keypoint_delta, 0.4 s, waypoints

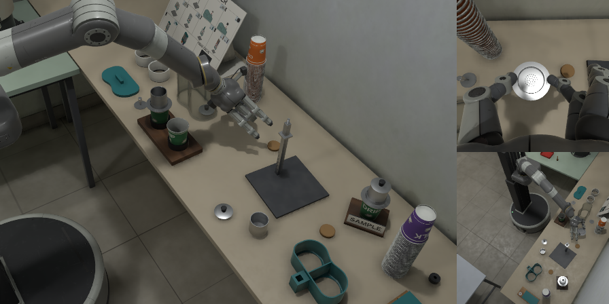R 124 1116 1261, 57 76 30, 48 -1 -88, 60, tips 0 -44 176, 30 109 169, 0 39 178, -30 111 167. Base. Camera 1217, 4 73 69, 100 -6 0

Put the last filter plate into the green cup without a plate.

R435450446499502491490503519t500504500i500496502m500494499r500495503
